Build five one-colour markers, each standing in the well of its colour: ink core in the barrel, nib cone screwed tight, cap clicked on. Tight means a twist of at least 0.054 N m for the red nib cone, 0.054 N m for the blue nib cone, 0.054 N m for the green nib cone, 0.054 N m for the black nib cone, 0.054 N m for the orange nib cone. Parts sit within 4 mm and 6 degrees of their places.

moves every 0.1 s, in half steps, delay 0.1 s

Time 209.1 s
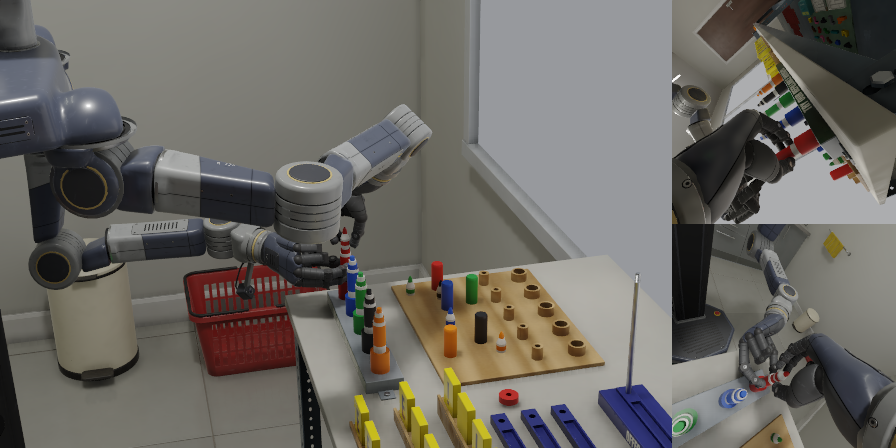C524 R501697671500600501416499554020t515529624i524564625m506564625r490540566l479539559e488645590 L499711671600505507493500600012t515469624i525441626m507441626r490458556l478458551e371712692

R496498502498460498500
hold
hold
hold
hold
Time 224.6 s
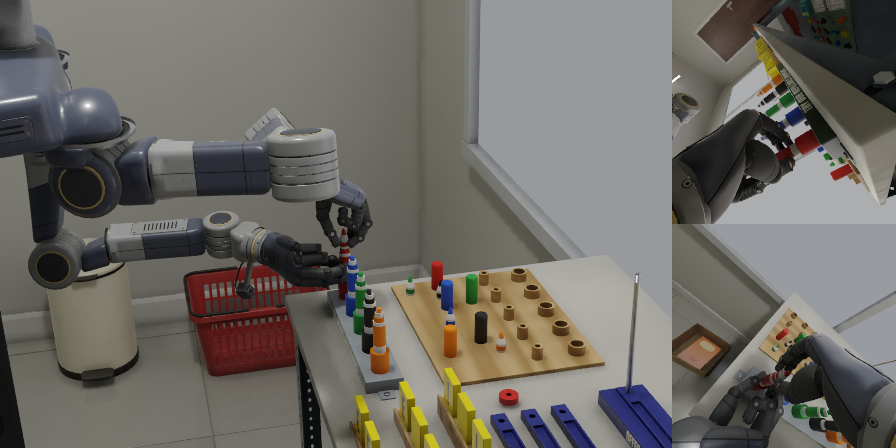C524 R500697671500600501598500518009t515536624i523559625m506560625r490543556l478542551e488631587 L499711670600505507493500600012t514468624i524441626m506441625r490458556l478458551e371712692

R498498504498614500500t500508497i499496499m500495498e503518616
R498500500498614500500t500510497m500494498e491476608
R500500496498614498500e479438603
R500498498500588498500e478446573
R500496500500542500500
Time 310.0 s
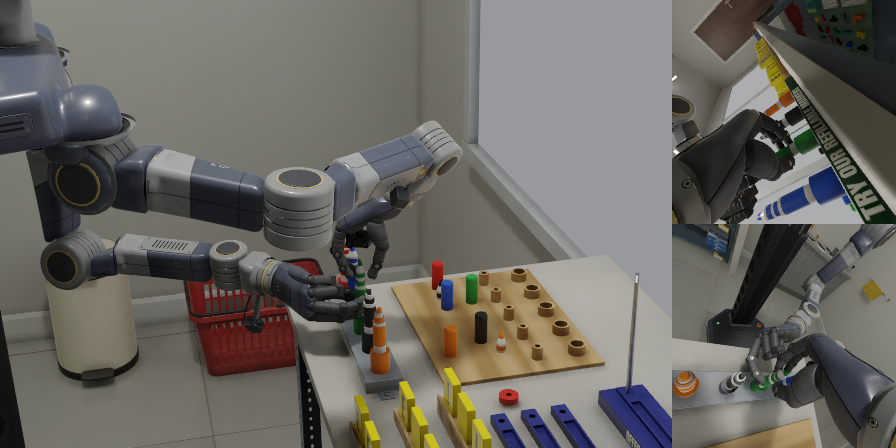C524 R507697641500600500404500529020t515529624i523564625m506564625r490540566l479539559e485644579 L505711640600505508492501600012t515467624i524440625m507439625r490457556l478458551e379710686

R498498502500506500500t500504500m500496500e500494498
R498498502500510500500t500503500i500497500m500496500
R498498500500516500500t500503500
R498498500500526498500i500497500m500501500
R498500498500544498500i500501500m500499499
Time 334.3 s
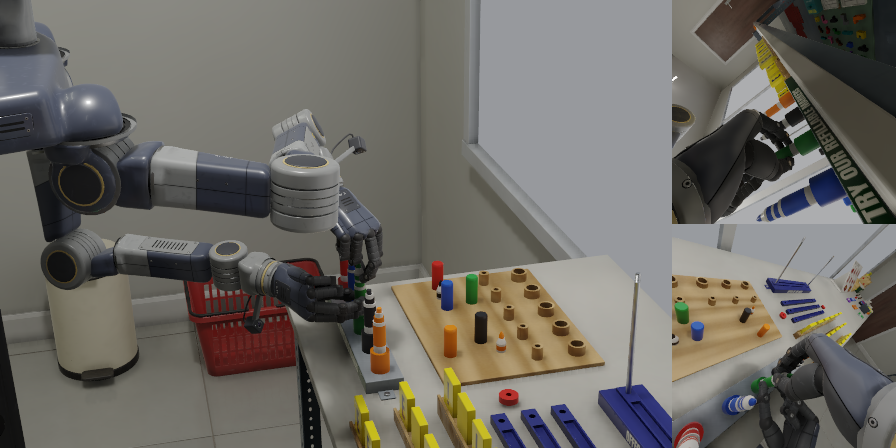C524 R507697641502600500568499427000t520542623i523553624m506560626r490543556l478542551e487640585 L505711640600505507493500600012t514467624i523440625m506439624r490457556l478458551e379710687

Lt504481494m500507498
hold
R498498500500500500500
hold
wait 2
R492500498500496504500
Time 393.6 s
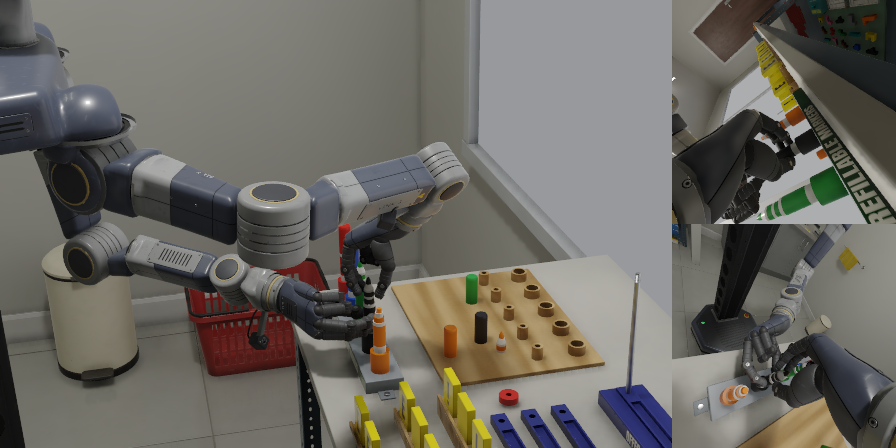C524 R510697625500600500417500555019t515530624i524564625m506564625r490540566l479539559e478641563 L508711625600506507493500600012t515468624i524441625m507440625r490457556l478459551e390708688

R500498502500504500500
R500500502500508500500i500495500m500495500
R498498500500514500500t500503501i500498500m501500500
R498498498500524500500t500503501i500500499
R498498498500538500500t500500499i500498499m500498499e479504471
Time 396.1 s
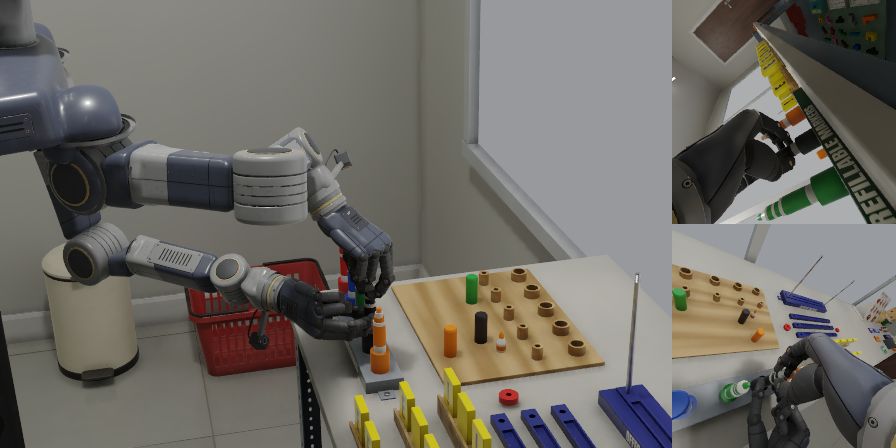C524 R510698626500600500583500444006t515536623i524556625m505558625r490543556l478542551e478628563 L508711625600506507493500600012t515467624i524441625m507440626r490457556l478459551e390708688

hold
hold
Rt502517494m500492496
R498498502500494500500t501508497i499495498m500496498
R498498502500486500500t500499500i500501500m500501500 Lm499510495
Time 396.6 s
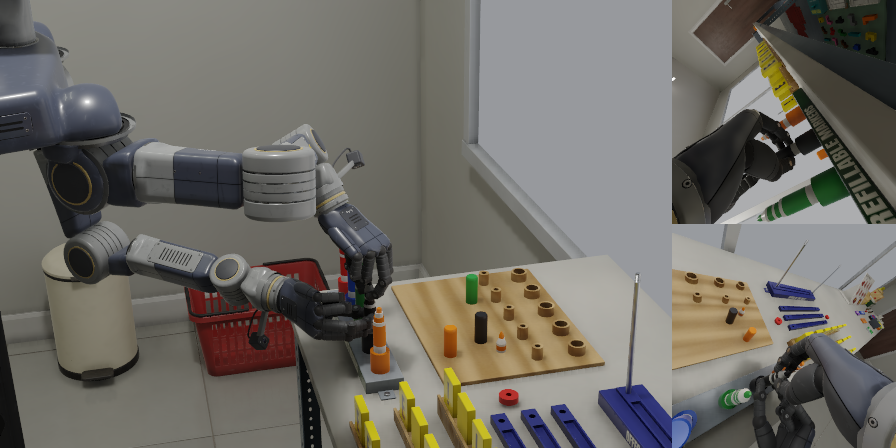C524 R510698625500600500578499437006t515536623i524556625m505558625r490543556l478542551e481629568 L508711625600506507493500600012t515467624i524441625m507440626r490457556l478459551e390708688

R496498500500472500500t500499500i500502500m500502500
R496498500500456500500t500498500i500503500m500503500
R496498498500430502500t500497500i500504500m500504500e456480439
R494498498500406502500i500503500
R494498498500400500500e424476418
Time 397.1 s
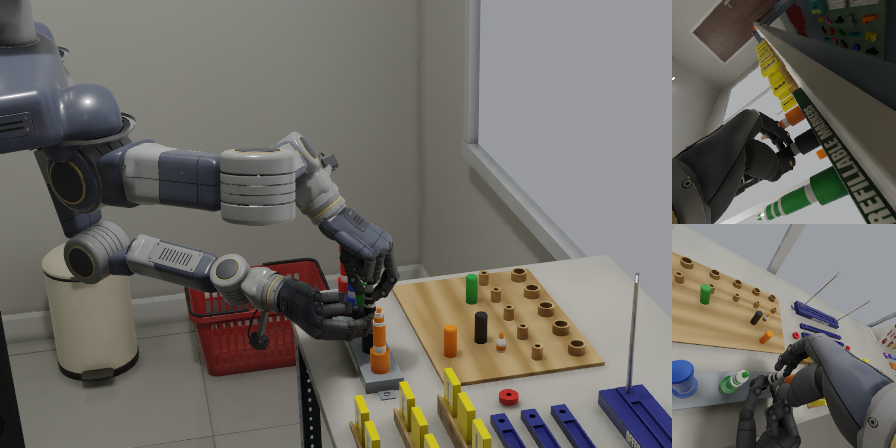C524 R509698625499600499598501478014t515532624i525561625m505562625r490543556l478542551e475626559 L508711625600506507493500600012t515468624i524441625m507440625r490457556l478459551e390708688

R496498500502404500500i500503500m500501500r500499502l500500502
R496498500502416500500t500499500m501501500r500498506l501498505e441472456
R498498500502432500500i499502500m501501500r500499504l501497505
R500498500502442500500m501501500r501497504l501498505e474488485
R500498500502444500500r500498504l500500503
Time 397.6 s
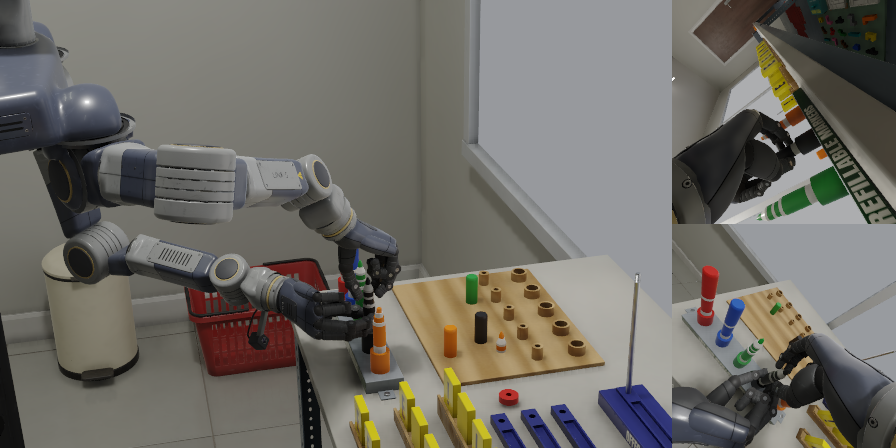C524 R509698625499600499584501555018t515530624i524564625m506564625r490541561l478540556e458619544 L508711625600506507493500600012t516468624i524441625m507440625r490457556l478459551e390708688

R500496500502444498500t500499501l500500502
R500496498500446498500r500500502l500500502
R498498500500444500500r500501502
R498500502500442500500
R498500502500430500500e518568507
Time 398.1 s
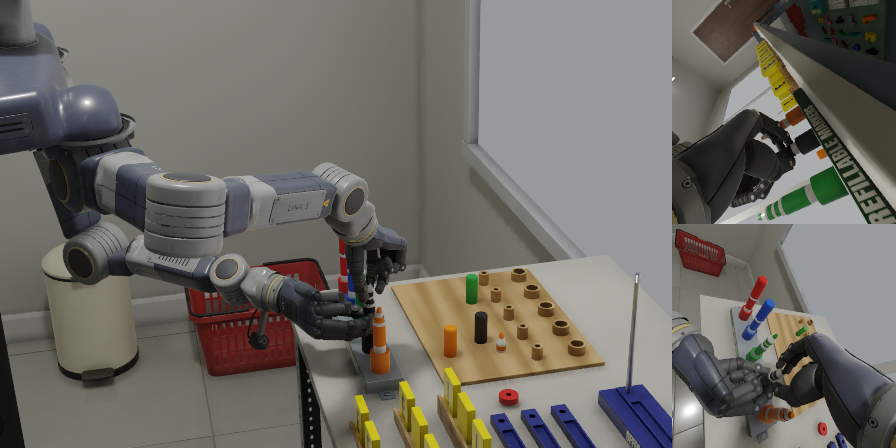C524 R510697624500600500545500589020t515529624i524564625m506564625r490540565l478539559e455627540 L508711625600506507493500600012t516468624i524441625m507440625r490457556l478459551e390708688

R498498500500418500500
R498498502500410500500e549546539
R500500502498400500500
R500500502498394498500e576510574
R498500502500392500500
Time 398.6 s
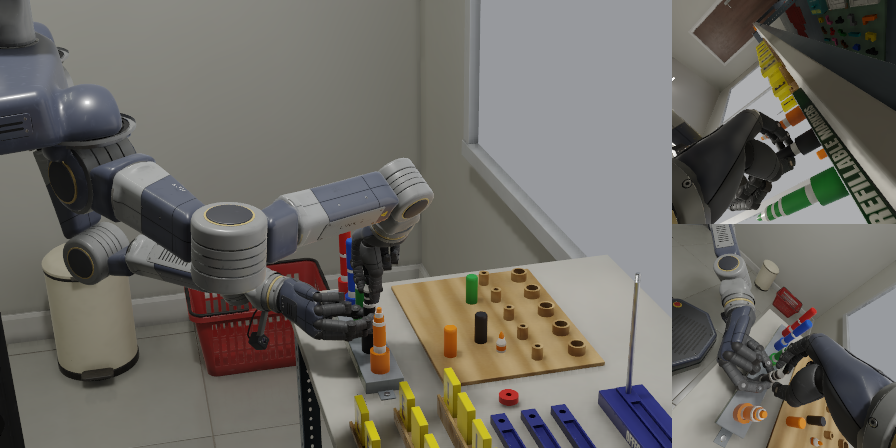C524 R510698625500600500463500593020t515529625i524564625m506564625r490540566l478539559e466641548 L508711625600506507493500600012t516468624i524441625m507440625r490457556l478459551e390708688

R498498502500392500500e569492590
R496498504498392500500
R496498502498416498500
R496498502498460498500
R496498498
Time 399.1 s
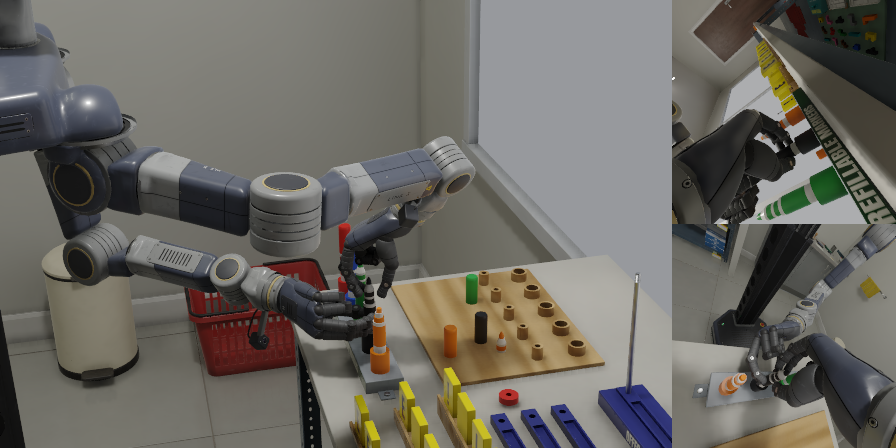C524 R510698626500600501405500530020t515529625i524564625m506564625r490540566l478539559e482640569 L508711625600506507493500600012t516468624i524441625m507440625r490457556l478459551e389708687

hold
hold
R498498502500502500500t500506500i500496500m500496500e502494504
R498498502500504500500
R498498502500508500500t500506500i500496500m500496500
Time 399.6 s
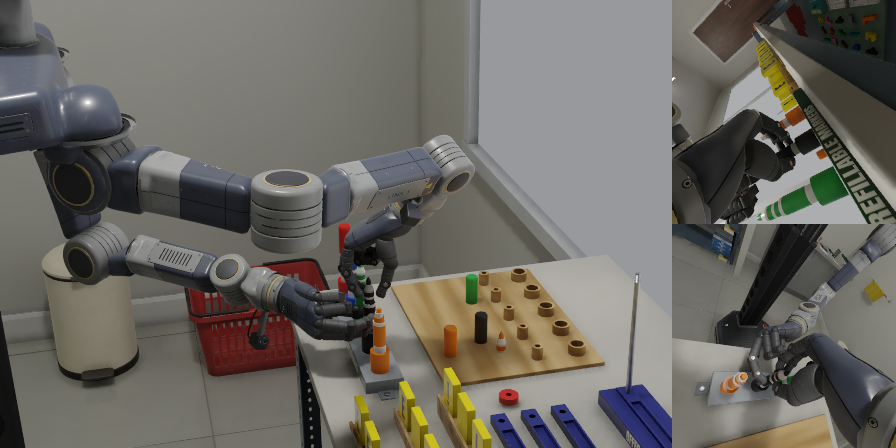C524 R510697625500600500404500529015t515532625i524562625m506562625r490540566l478539559e482640570 L508711625600506507493500600012t516468624i524441625m507440625r490457556l478459551e390708688

R496500500500514500500i500496500m500501500
R498498500500524500500t500501499i500499500m500499500
R498498500500536500500t501509497i499498499m500496498r500500499l501500499
R496500498500558498500t502515495i499495498m500492497r500500497l501500497e473506453
R496498498500580498500t502512496
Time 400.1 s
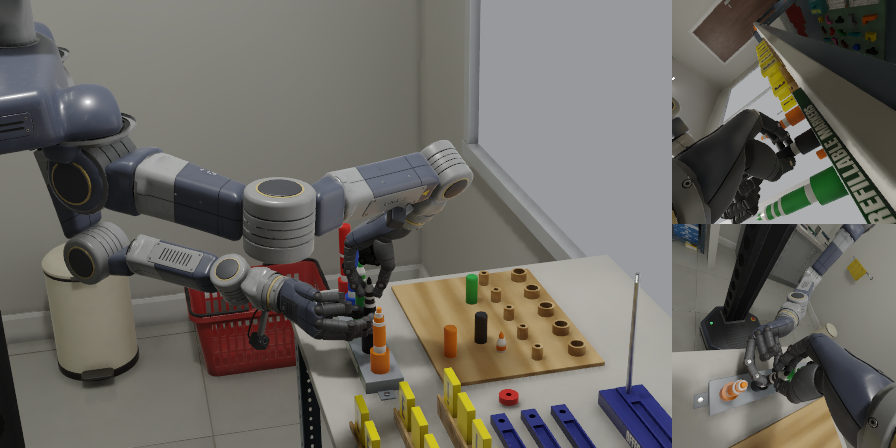C524 R510698625500600500415500552009t515536624i523559625m506561625r490540565l479539559e480641566 L508711625600506507493500600012t516468624i524441625m507440625r490457556l478459551e390708688

R496498498500588500500t502513496i499494498m499492497r500500497l501500497e448504429
R496498498500590500500t502514495i499493498r500500497
R496498500500590500500t501516494i498492497m499490496l500500498e440492436
R496498500502590498500t501518493i498492497r500500497l500500498
R496496500500590498500t501516494i498493497l500500498e445468454
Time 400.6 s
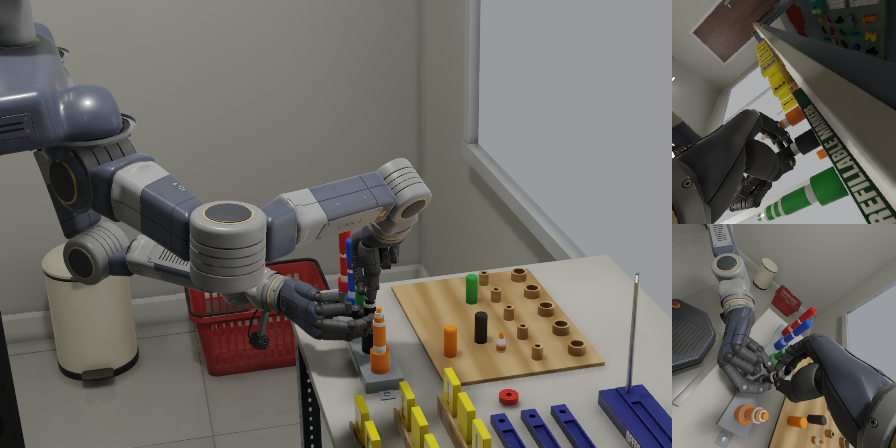C524 R510698625500600499483501599007t515538624i524559625m506560625r490540560l479540555e465641548 L508711625600506507493500600012t516468624i524441625m507440625r490457556l478459551e390708688

R496498502500588500500t502517493i498492497m500490495r500501497l500501498
R498498502500576500500l500501498e474426485
R498498502500564498500t503514495i499494498m500491496l500501498e490408504
R498498502500560498500t503511496i499495498m500492497r500501499e496420512
R496498502502558500500t504513495i499494498m500491496l500501499e498454508
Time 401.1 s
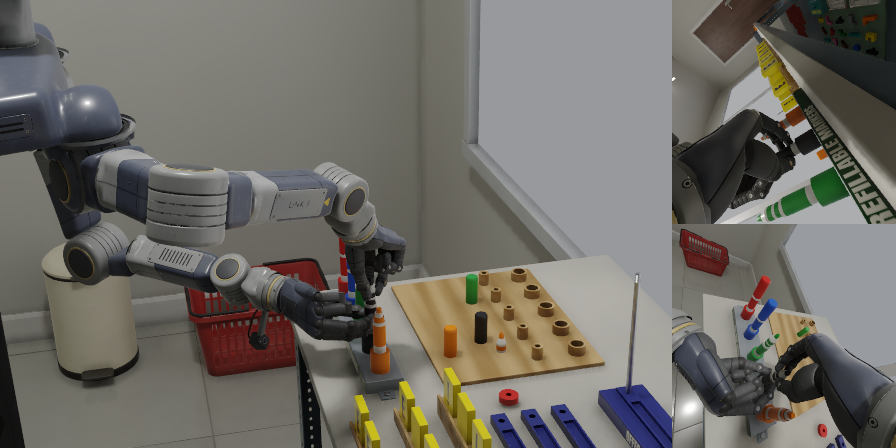C524 R509698624500600499553501585007t513538623i524558625m506561625r490541557l478541552e455624541 L508711625600506507493500600012t515468624i524441625m507440625r490457556l478459551e390708688

R494498502502556500500t504511496i499495498m500492496r499501499e504494506
R496498502500556500500t505513496r499501499e510532500 L496498502500498498500
R498498502500562500500i499497499m499490496r500502499e518550501
R500498502500572500500t505512496i499499500m499490496
R500498502500580498500r500501500
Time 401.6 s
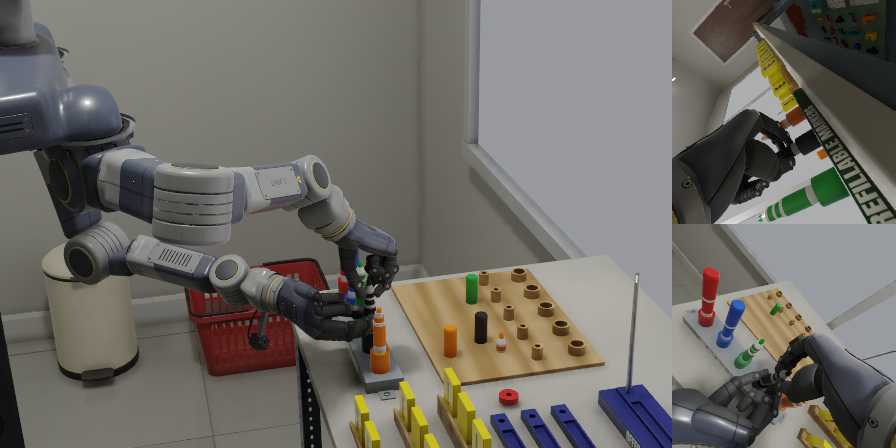C524 R508698625499600500590501543007t513538624i524557624m506561625r490543556l478542551e457624542 L508711625600505507493500600012t515468624i524441625m507440625r490457556l478459551e390708688

R500498504500586498500i499497499e566522556
R500498504498590500500t505513495
R500498502498592500500t503513495e572520580
R498498500498592500500t503514495m499489496
R498498498498592500500t501511496i500501500m499490496e552516581
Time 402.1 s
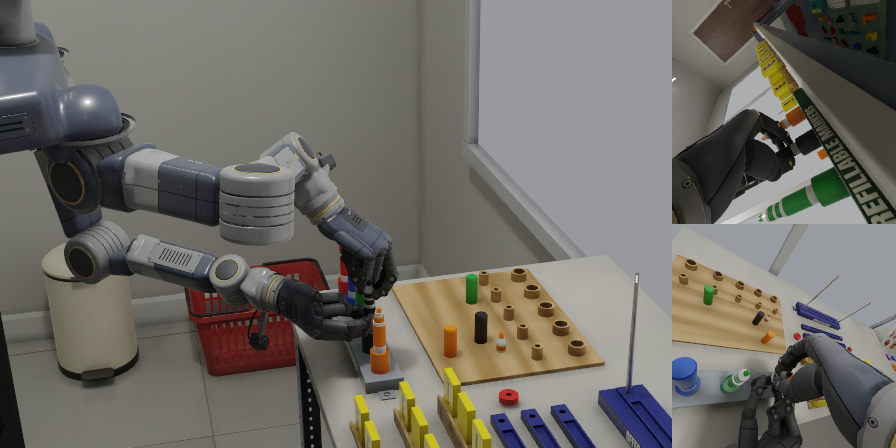C524 R509697626500600500593500463005t517539623i523555623m506561625r490543556l478542551e474631557 L508711625600505507493500600012t515467624i524441625m507440625r490457556l478459551e390708688

R498498498498578500500t499511496e538492569
R498498498498540500500m500489495
R496498498
R496498498500502500500t498512496i500498500m500489495
Rt498514494i499497499m500488494
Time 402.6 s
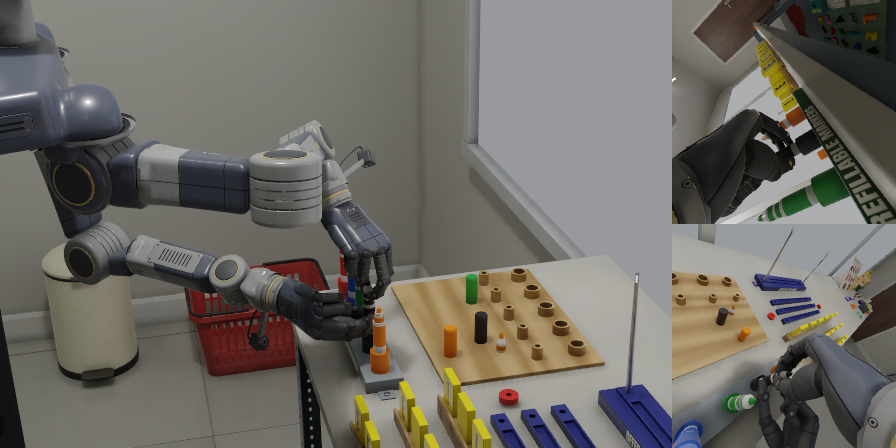C524 R509697626500600500568500426005t517539623i523556624m506561625r490543556l478542551e482632570 L508711625600505507493500600012t515467624i524441625m507440625r490457556l478459551e390708688

Rt498517494i499496499m499487494
R496498500500498500500t499510497i500499500m499492497e500492502 L498498504500500500500t501488496i499506498m499506498
R496498500500496500500t500502499i500501500m500499499e498482498 Lt500498500i500501500m500501500
R496496498500488500500t500498500i500502500m500501500e496480494 L496500504500502500500t500501500i500499500m500499500
R496494498500476500500t500497500i500503500m500502500 Lt500503500i500498500m500498500
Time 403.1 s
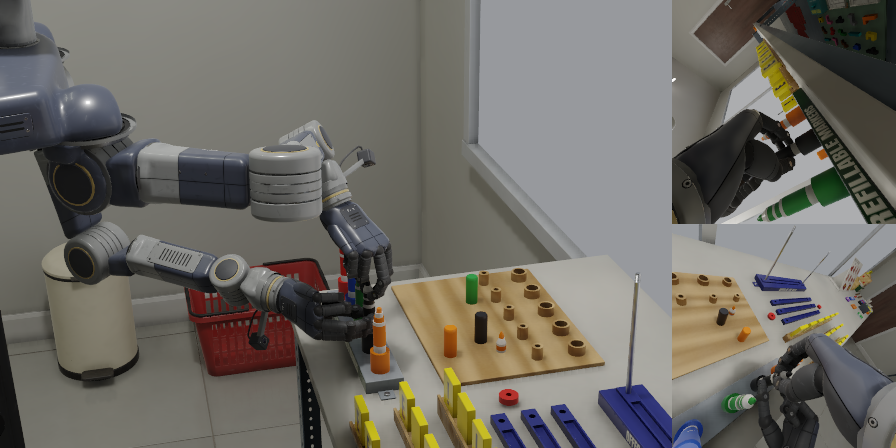C524 R509697626500600500569500428007t517538624i523556624m506562625r490543556l478542551e482630571 L508711625600505507493500600014t515469625i525440626m507439626r490457556l478459551e390708688

R498490500500464500500t500497500i500504500m500503500 L496498504500502500500t500503499i500497499m500497499
R498482500500446500500t499493500i501507501m500506500r500499501l500499501e471472453 Lt500506500i500494500m500495500r500501501l500501501
R498474502500430500500t498486500i501513501m500509500r500500503e458466441 L488496498500502500500t500507500i499491499m500491499r500501502l501502503
R496470502500424500500t498488500r500499504l501498505e446468430 L464494493500500500500i499493500m500494500r500502506l500502505
R498466500502432498500r500497504l501499503e444484438 L448494492r500501504
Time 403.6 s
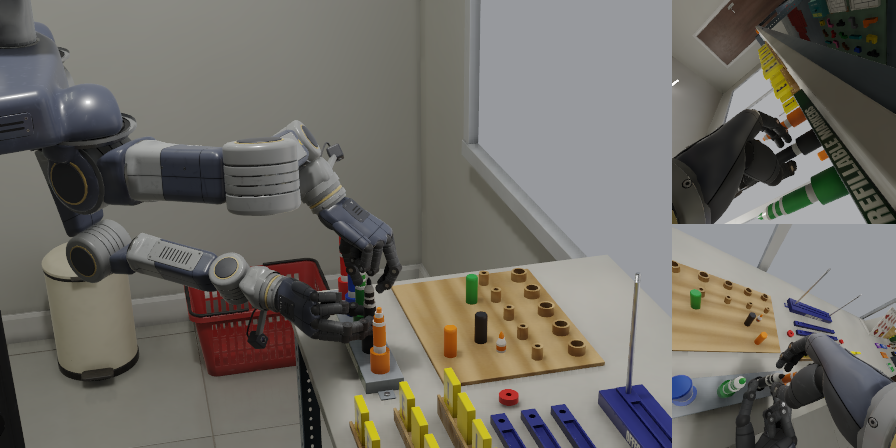C524 R510693626499600499595500469028t516526624i524568625m506570625r490543558l478541552e476624561 L506710625600505505495500600030t515475624i524431625m507430625r490458558l479460553e390708691

R506468500502458498500r500498505l501498504e463502459 L445498484500498500500r500501506l500500502
R516472502500482500500r500500504l501498503e485504482 L455496479500496500500r500501505l500499503e455502471
R538490505500484500500r500500504e494506492 L473500465500496500500i500501500m499500500r500501503e475496461
R564508504500474500500i500501501r500500502l500500502e498516494 L494498448r500500502l501500502
R578524502500468500500r500500502e504528498 L510500442l501500501
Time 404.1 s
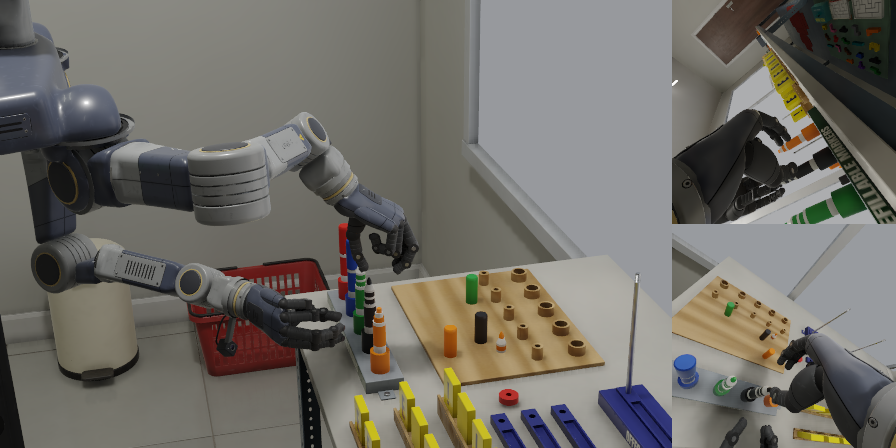C524 R516688626500600499600500502036t515521624i524572625m506573625r490540565l479538558e467622551 L495710618600505507493500600033t515477624i524429625m506429625r490460565l478460558e377709682

R584534500500468500500r500500501e510530504 L521500451l500500501
R582542502500468500500l500501501e516536512 L517498473l500500501
R580544506502466498500e518540515 L506498492
R578548504502468498500
R578548504500468498500
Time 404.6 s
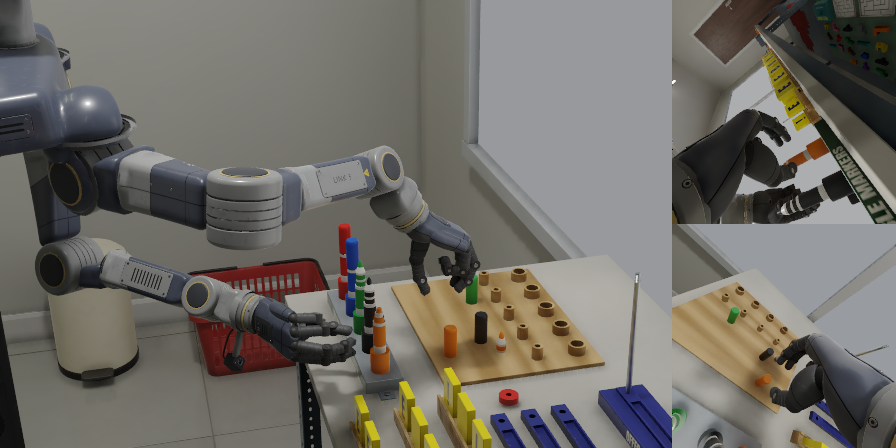C524 R540698626500600500594500533037t515521624i524573626m506573625r490540566l479539559e471630553 L499710609600505508492500600033t515477624i524430625m506429625r490460566l479460559e381706673

R576552502500468498500
R574554502500470500500
R558550502500476500500
R538542503500484498500
R518526501500490498500
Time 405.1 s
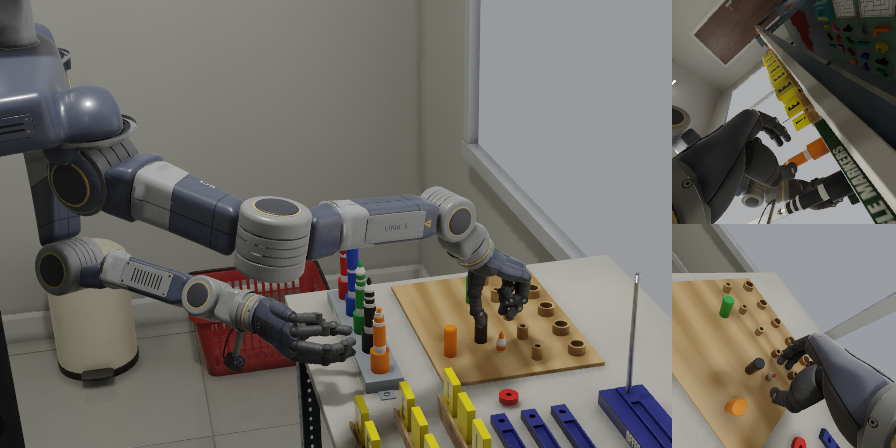C524 R559713626499600500582501557037t515521624i524573626m506573625r490540566l479539559e478646563 L499710609600505508492500600033t515477624i524430625m506429625r490460566l479460559e381706673

R504510502
hold
hold
hold
R498512502t500505501i500493500m500494500e502502506 L512498504
R498524504t500511501i500486500m500488500 L528500505
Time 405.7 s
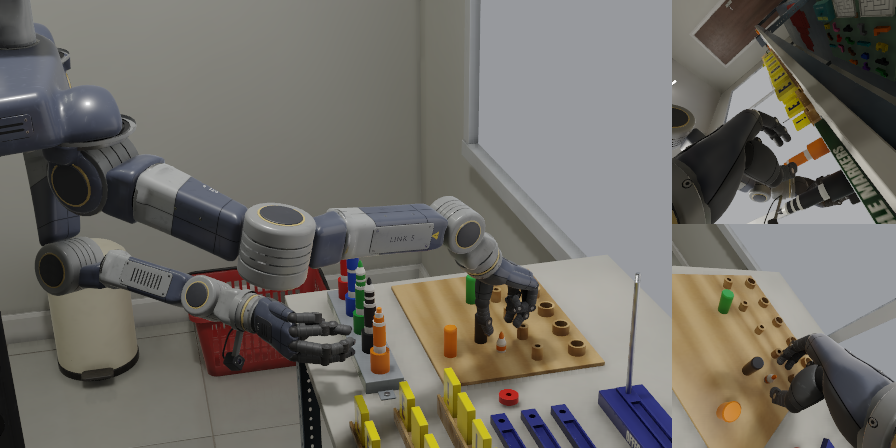C524 R561715626500600500581500559037t515521624i524573626m506573625r490540566l479539559e478650566 L499710609600505508492500600033t515477624i524430625m506429625r490460566l479460559e381706673

R498532504t500511500i500486499m500488500 L536502505
R496532502t500511500i499492500m500495500 L536502505
R496524500t500505500i499496500m500495500 L532500503
R496516500t500504500 L526500503
Rt500504498i500496498m500496498 L514498504
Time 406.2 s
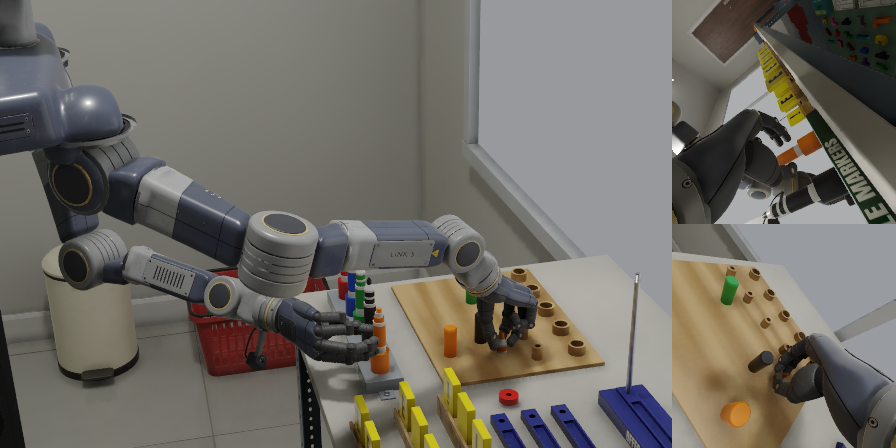C524 R561723627500600500581500559010t515534625i524558626m506561626r490540566l479539559e479654567 L509711610600505508492500600033t515477624i524430625m506429625r490460566l479460559e392704675

Rt501511496i499494498m500495498r500500497l501500497
Ri499495498m500496498
Rt501513495i499495498m500494497r500500497
Rm500493497r500500497l501500497
R498498502i499494498
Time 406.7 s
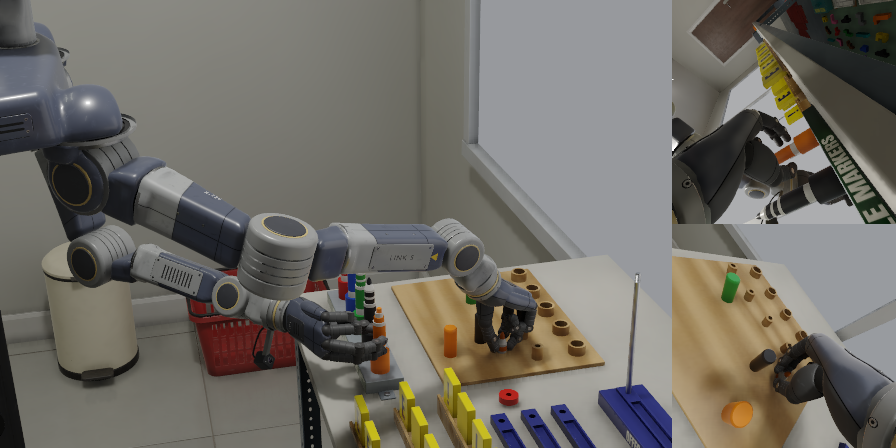C524 R561724627500600500581500559007t516536624i524556625m506559625r490540563l479539557e478654568 L511711610600505508492500600033t515477624i524430625m506429625r490460566l479460559e394704676

R496494502t500514495i498493498m500492496r500500497 Lt500496500i500504500m500504500
R492474498500496500500t501516494i498493497m499491496r500500497l500500498 Lt500495500m500505500
R482450495500486500500e491480478 Li500505500m500505500
R460436487502468500500r500501498l500501498e479484461 Lt500496500i500505500m500505500
R437434480502450500500t500513495i499494498m500492496r499501498e469492451 Lt500496500i500505500m500505500
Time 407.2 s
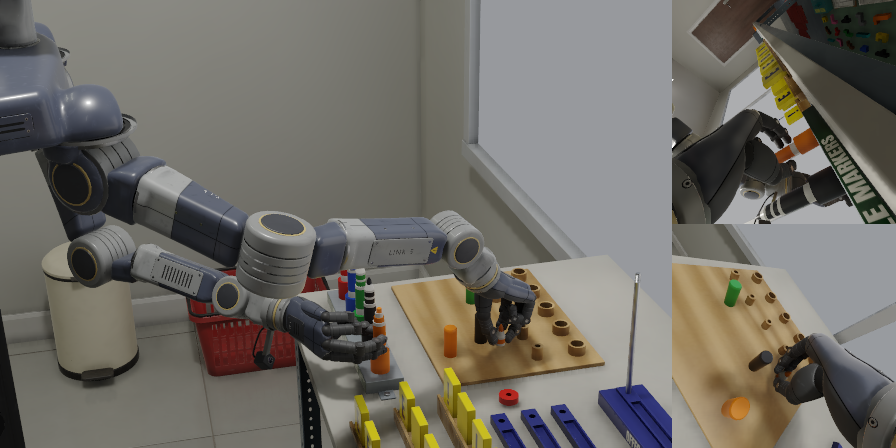C524 R560719626500600500578500563006t516536623i523555625m505559625r491540559l479539553e478652565 L511711610600505508492500600024t515473624i524434625m506433625r490460566l479460559e394704676

R423440474502438500500t500515495i499493498m500491496e467498453 Lt500496500i500505500m500505500
R419444474502432500500t500516494r499501499l500501499e467504461 Lt500496500i500505500m500505500
R417448472502430500500i498493497e475502471 Lt500501500i500505500m500505500
R415452472502430500500r500501499l500501499e481494477 Lt501496499i500502499m500502499
R415454472502430502500e485492482 Lt501488496i499504498m500504497r500500498l500500498
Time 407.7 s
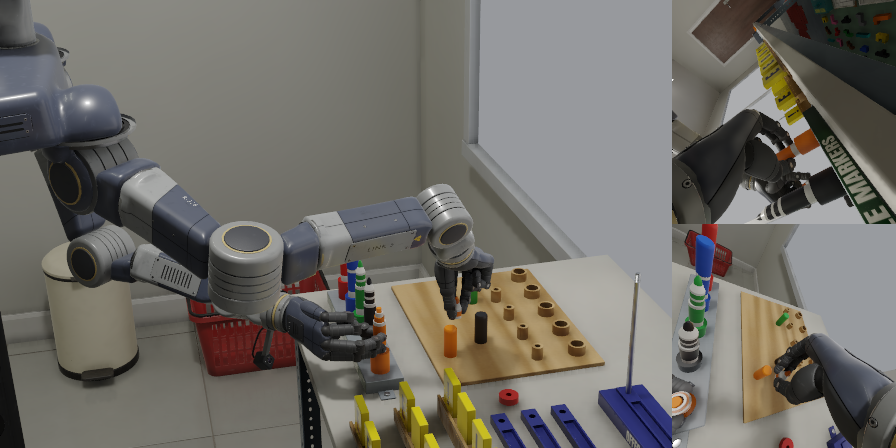C524 R540703619501600501531499595006t516537623i524555625m505559625r490541557l479541551e469651553 L511711610600505508492500600015t515470625i524440626m506440626r490460566l479460559e394704676

R415456472500430502500e494490490 Lt502480494i498507497m500506496r500500497
R415462472500430502500r500502499e496486492 Lt502480493i498509497m500508496l501500497
R421470476502434502500e494488492 Li498510497r500500497
R439486482502450502500 Lr500500497l501499498
R462500489500468502500 Lm499509496r500500497l500500498
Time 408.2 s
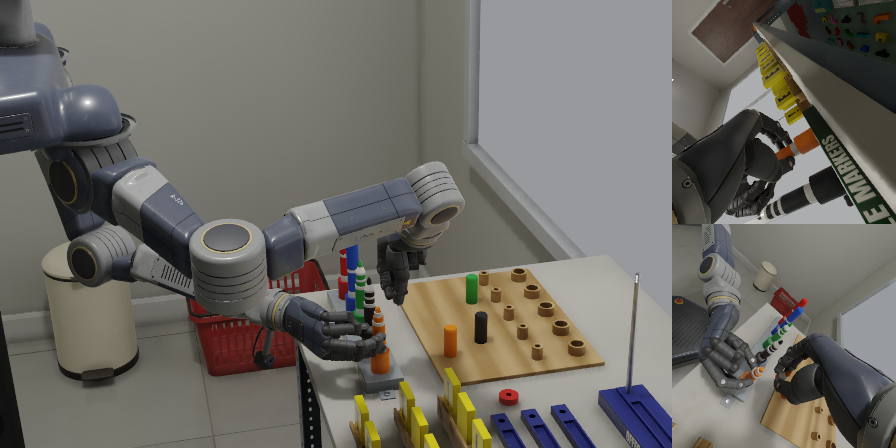C524 R518693612500600503467498594006t516537623i523555625m505559625r490543556l478541551e465648548 L511711610600505508492500600012t515467624i523440625m507440625r490460563l479460556e395704676

R480506495498484502500 Lt501482494r500500497l500500498
hold
R496500500500498502500 Lr500499497l500499498
hold
R496498502
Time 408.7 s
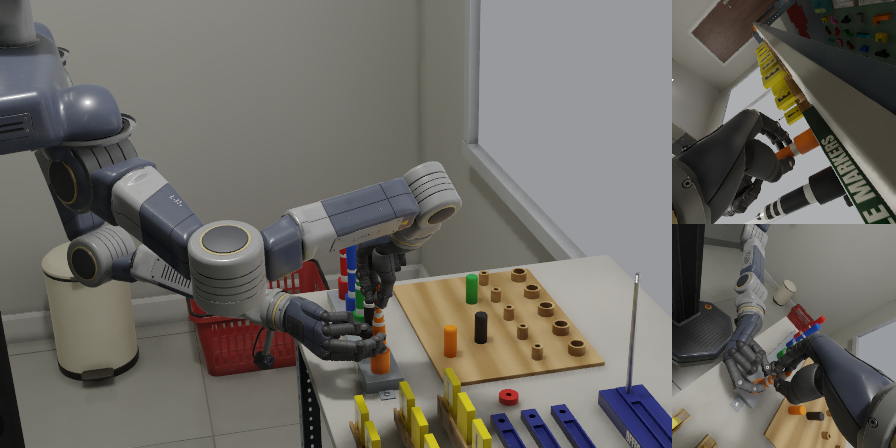C524 R513693610498600502453497588006t516537623i523555625m505559625r490543556l478541551e465648548 L511711610600505508492500600012t515467624i523440626m506440625r490460559l479460553e395704676

Li499510496r499499498l500499498
Rt500515494m500490495
hold
Lr500498499
R496504500502500496500t499513495i499495498m500491496
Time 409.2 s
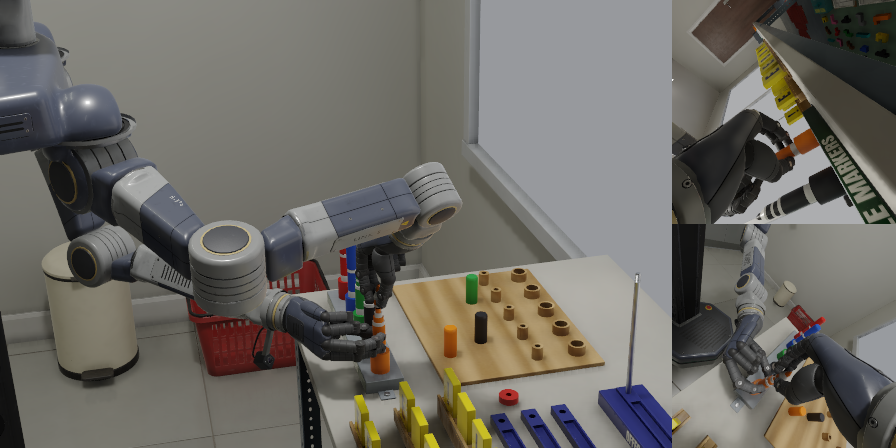C524 R512693610498600502453497588006t515536623i523555625m505559625r490543556l478541551e465648548 L511711610600505508492500600012t515467624i524440625m506440625r490458556l478458551e395704676

R494508498506502494500t499512496m500492496
R494508498
R496506500502498498500t500512496
R498504502500490498500i499496499m501493497
R498502502498482500500t500512496
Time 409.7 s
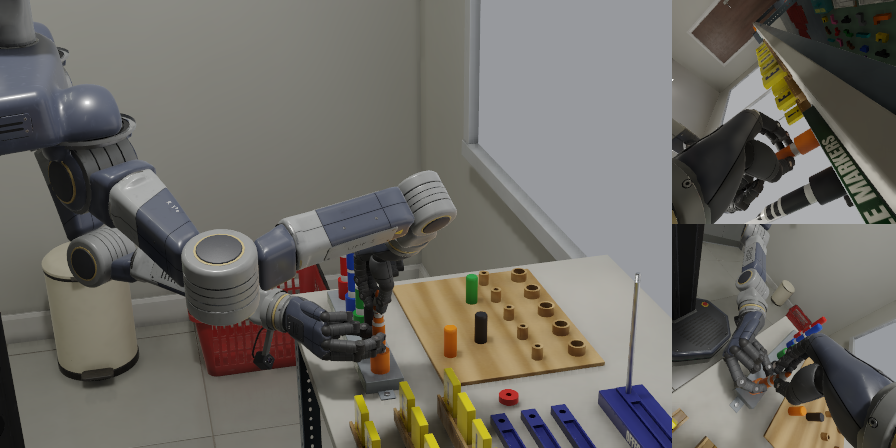C524 R512696610501600505452496587006t515536623i523555624m505559625r490543556l478541551e463651547 L511711610600505508492500600012t515467624i524440625m506440625r490457555l478458551e395704676

R498502502498468500500m500493497
R500502500500454500500t500511497e539484535
R500500500500446500500
R498498502500442500500
R498500502498444500500e541466545
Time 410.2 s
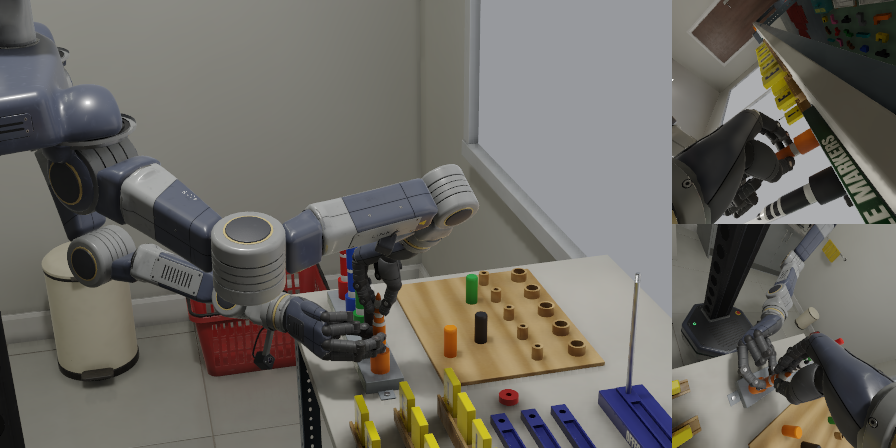C524 R512696610499600505422496562007t515536624i523555625m506559625r490543556l478541551e471648554 L511711610600505508492500600012t515467624i524440625m506440625r490457555l478458551e395704676

R500500502498450500500e537450541 L496498500
R498498502500462500500e523458529
R496498500500476500500e517470522
R498500500500488500500t496506498i500498499m500495498
hold
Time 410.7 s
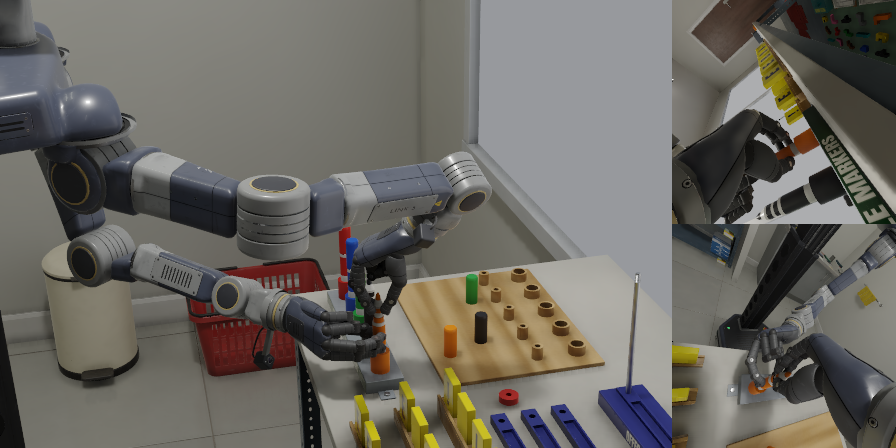C524 R513696610497600504405496530006t517536624i523556625m506559625r490543556l478541551e478638563 L511711610600505508492500600012t515467624i524440625m506440625r490457555l478458551e394703676

hold
R496498502
hold
Rt496508497e498514500
Re500524502
